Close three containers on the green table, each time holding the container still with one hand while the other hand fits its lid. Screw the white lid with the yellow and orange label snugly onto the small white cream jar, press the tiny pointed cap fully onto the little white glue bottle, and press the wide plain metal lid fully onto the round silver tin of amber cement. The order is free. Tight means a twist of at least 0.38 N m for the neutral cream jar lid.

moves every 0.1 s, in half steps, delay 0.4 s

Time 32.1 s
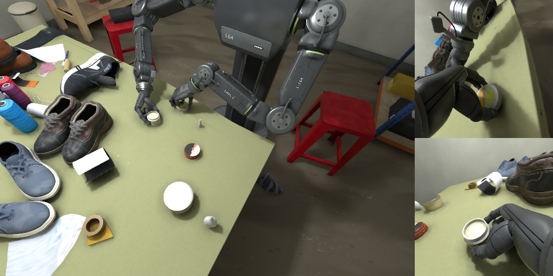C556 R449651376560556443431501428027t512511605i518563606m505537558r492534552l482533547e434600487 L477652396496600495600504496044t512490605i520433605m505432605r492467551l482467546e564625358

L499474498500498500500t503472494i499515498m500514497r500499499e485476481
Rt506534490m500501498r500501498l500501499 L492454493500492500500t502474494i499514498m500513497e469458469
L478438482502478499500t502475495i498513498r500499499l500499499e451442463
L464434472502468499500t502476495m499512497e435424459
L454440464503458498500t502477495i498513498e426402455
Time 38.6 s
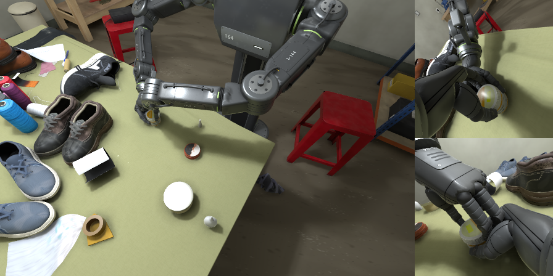C556 R449651376560556443431500428028t513510605i513562605m505538552r492536547l481535543e434601488 L451644376496600493556497417045t512490604i520432605m505432605r491464547l481465543e536590350

Lt500507500i500493500m501493500r500500501l500500501
Lt500508500i500489500m501489500r500500503l501502504
Lt500506500i500489500m501488500r500502505l500501503
Li500491499m500489500r500501503l501502504
L502494503500492500500m500489500r501502503l500501503
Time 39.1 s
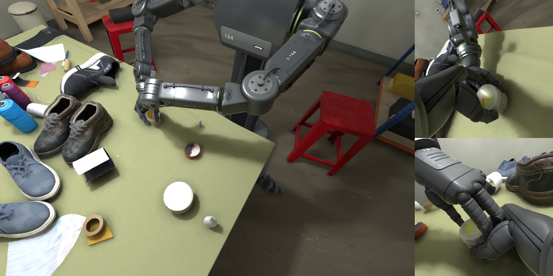C556 R449652376560556443431501428028t513510605i513562605m505538552r492536547l481535543e434601488 L451644376496600493556497417050t512492604i520430605m505430605r491464547l481465543e536590350

L499484503501468502500m500489500r500501504l501501502
L499476503504436502500i501496499r500501503l500500501
L501478502507402505500m500491500l500500501
L501484502510376506500i501498500r500500501l500500501e535486469
L501490502511360507500i500502500m499498500
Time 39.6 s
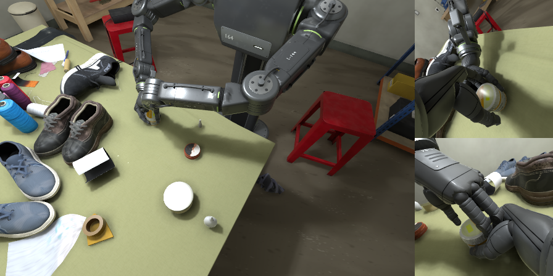C556 R448651377560556443431501428028t513510605i513562605m505538552r492536547l481535543e434600488 L451644376496600493557496418065t512500604i519420605m505424605r491466552l482467548e537589350

L498492501511350507500i500505501m497498500l501500501
L497494502509346508500m497499499
L496496498508348507500m497499499e461532545
L496504498506364506500m498500500e448524555
L498510497504386502500m500504500
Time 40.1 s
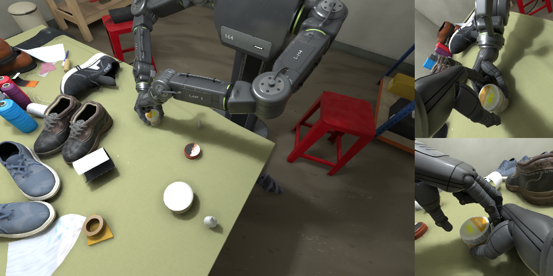C556 R448651376560556443431501428028t513510605i513562605m505538552r492536547l481535543e434600487 L451642376500600494594498465070t512500604i520417605m507417606r492467555l482467549e542586344

L499510498501424502500m501505501
Lm501504500
L503502501
Lm500501500
hold
